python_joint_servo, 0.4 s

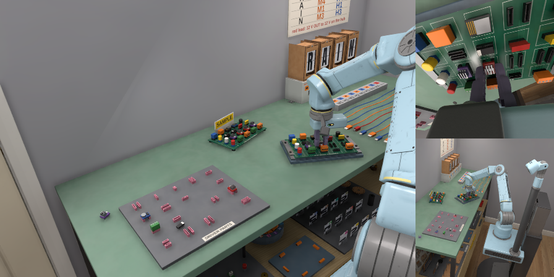R joints 70 42 49 98 -55 67 7, 470 -321 41, 0 0 -100, -54 -84 0, 16. Torso joints 436. Base. Camera -110 469 577, 75 -47 -47, -57 -82 -8
arm.servo_j([1.221, 0.731, 0.857, 1.718, -0.964, 1.175, 0.118])
arm.gripper.move(0.016)
torso.move(0.436)
base.move(0.000, 0.000, 0.000)

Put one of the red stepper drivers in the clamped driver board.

arm.servo_j([1.220, 0.730, 0.858, 1.718, -0.963, 1.176, 0.118])
arm.gripper.move(0.031)
